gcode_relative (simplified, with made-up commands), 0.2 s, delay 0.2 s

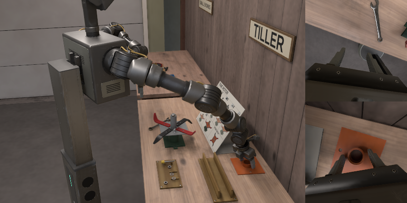R 609 -512 842, 37 -1 -93, -2 -100 0, 68. L 440 260 1021, 0 0 -100, -35 -93 0, 64. Base. Camera -485 -1333 1808, 49 77 -42, 83 -55 -4

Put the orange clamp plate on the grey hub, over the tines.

T1 G91 G1 X0.0 Y0.0 Z0.0 A0.0 B0.0 C0.0 S38.4
